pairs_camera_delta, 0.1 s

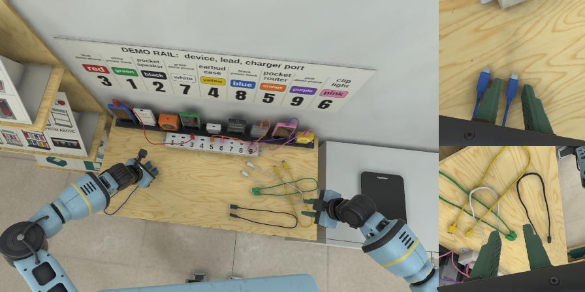R 303 213 975, -41 16 90, -29 91 -29, 30. L -269 97 1128, 27 -2 96, 73 65 -19, 27. Base. Camera 1123, 0 -30 -95

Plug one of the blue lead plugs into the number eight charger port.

R: position x=+0 y=+0 z=+0 | L: position x=+0 y=+1 z=+4 | base forward=+0 left=+0 turn_left=+0.0
